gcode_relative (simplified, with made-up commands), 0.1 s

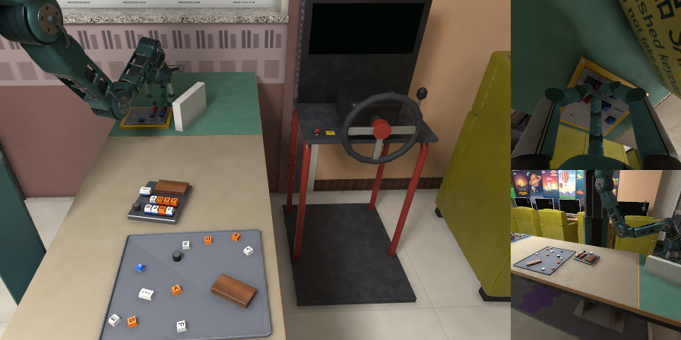R 484 314 851, 0 0 -100, -59 -80 -1, 15, tips 0 -15 152, 14 8 152, -14 8 152. Base. Camera -61 -949 1495, 50 64 -58, 79 -62 1

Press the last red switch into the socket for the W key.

G91 G1 X-0.7 Y-0.8 Z-0.8 A0.0 B0.0 C0.0 S7.4
M100 (thumb) 0.0 1.7 0.0
M100 (index) -1.4 -0.8 0.1
M100 (middle) 1.4 -0.8 0.1
